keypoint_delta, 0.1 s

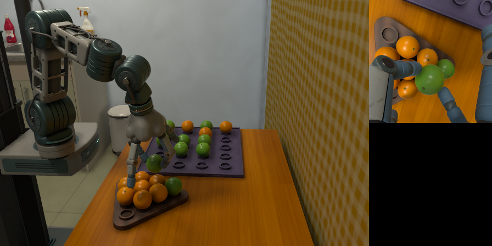R -97 451 855, 12 98 17, 83 -1 -56, 43, tips 0 -32 157, 105 0 152, 0 30 157, -101 0 154. Base. Camera 580, -1 37 93, 100 3 0

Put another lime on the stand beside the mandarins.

R462497451518497501493498516t500504499i495500503m500493498r502500501 B500500500
